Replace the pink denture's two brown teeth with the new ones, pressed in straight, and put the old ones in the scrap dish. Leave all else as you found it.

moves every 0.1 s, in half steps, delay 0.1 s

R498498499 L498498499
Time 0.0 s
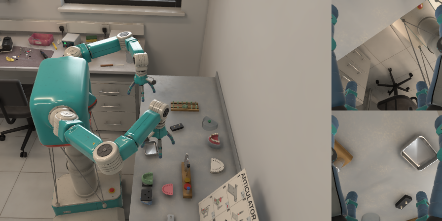C542 R502748469499600500482500598126t500427623i572500623m500572623r428500623e458705412 L476751568499600500518500402126t500573623i573500623m500427623r427500623e448706634

Li502500499r498500499
Li508500496r492500496
Li514500492r486500492
R497496501 L497496501i519500488r481500488
Lr486500491
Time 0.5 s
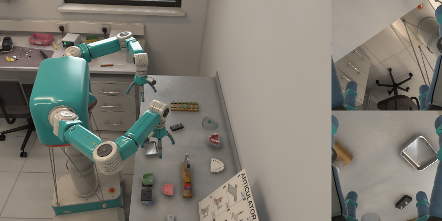C542 R502748469499600500482500598126t500427623i572500623m500572623r428500623e458705412 L476751568499600500518500402126t500573623i582500618m500427623r418500618e448706634

Li511500492r489500492
Lr495500496
Lr496500497
Lt500499500m500501500
R490490493 L501496513500502500500t500491500m500509500
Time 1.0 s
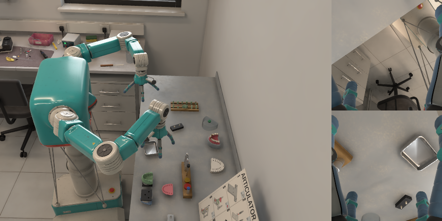C542 R502748469499600500482500598126t500427623i572500623m500572623r428500623e458705412 L476751568499600500518500402126t500573623i595500609m500427623r405500609e448706634

R475476483 L506496530500508500500t500488500m500512500
R450460467 L513496561500516500500t500489500m500511500
R422452448 L520494590500524500500t500492500m500511500
R398460433 L524494612500528500500t500494500m500511500
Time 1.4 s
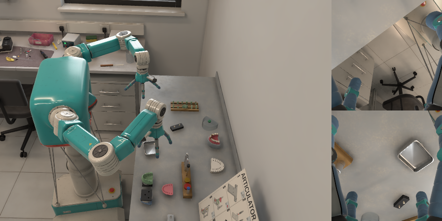C542 R497744465499600500482500598126t500427623i572500623m500572623r428500623e453702408 L478750575499600500512500401109t500561623i596500609m500439624r403500608e446706639

R383476423 L528492621500530500500t500495500m500511500
R396490429 L528492624501530498500t500495500m500511500
R422496448 L528492624501532498500t500494500m500511500
R457498471 L529494620500532500500t500492500m500511500
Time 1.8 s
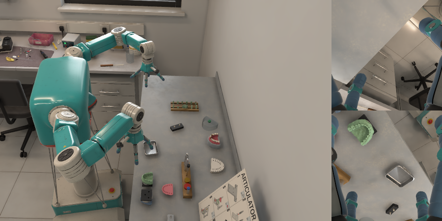C542 R475738450500600500482500598126t500427623i572500623m500572623r428500623e428694395 L484750600499600500491500400089t500554624i596500609m500451624r403500608e436707653

R483498489 L528494617500530500500t500492500m500512500
L524494597500524500500t500492500m500512500
L515496568500518500500t500493500m500513500
L507496536501510498500t500490500m500513500
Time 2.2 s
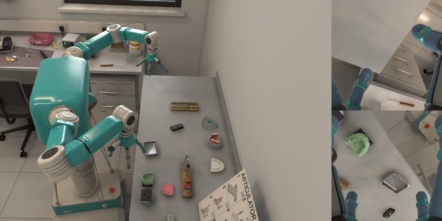C542 R469738446500600500482500598126t500427623i572500623m500572623r428500623e419692394 L489749622499600499472499404070t500546624i596500609m500463624r403500608e429708661

L502496516t500488499m500513499
Lt500487499m500513499
Lt500487500m500506500
Lt500488500m500505500
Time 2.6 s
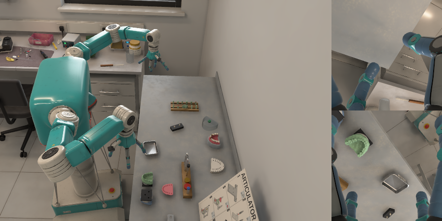C542 R469738446499600500482500598126t500427623i572500623m500572623r428500623e420692394 L491749629500600499466499406039t500532623i596500609m500479623r403500608e427708662

Lt500488500m500504500
Lt500496498m500508497r501500501
R498496499 L498496496t500487493i497500503m500523487r503500502
Lt500497500i501500500m500503499r501500500
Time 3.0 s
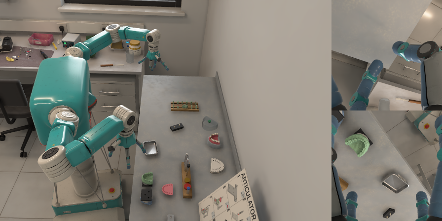C542 R469738446499600500482500598126t500427623i572500623m500572623r428500623e420692394 L491749629500600500466500406019t500518623i596500609m500485623r403500608e427708662

L498496499t500489496i498500502m500512493r501500501
Lt500484491i497500503m500517487r504500503
Lt500503501i501500499m500495503r499500499
Lt500507505m500487508 B500500499
